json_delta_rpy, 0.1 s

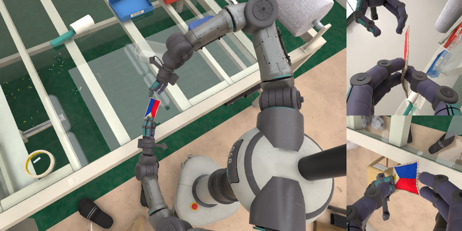R 374 -181 196, 29 42 -86, -39 -77 -51, 25, tips 0 -18 96, 8 18 97, -8 19 97. L 369 -108 133, 16 -92 36, -35 -39 -85, 0, tips 0 4 96, 8 -5 96, -8 -5 97. Camera 292 144 813, 1 -39 -92, -97 -22 8

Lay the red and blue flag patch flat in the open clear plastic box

{"right": {"position": {"x": -2.9, "y": -10.1, "z": 12.2}, "rotation": {"roll": 3.6, "pitch": 0.9, "yaw": -0.6}}, "left": {"position": {"x": -0.3, "y": -8.6, "z": 11.0}, "rotation": {"roll": -3.0, "pitch": 1.8, "yaw": -1.3}}}
